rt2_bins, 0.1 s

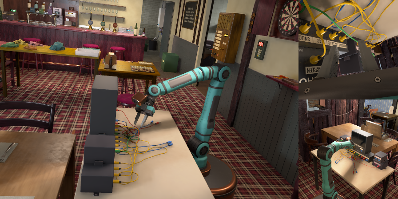R 628 200 140, 48 52 -71, -74 67 0, 35. Camera 1056 1527 767, -32 -89 -32, -95 30 12

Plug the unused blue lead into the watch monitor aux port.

0 123 128 126 127 128 143 174
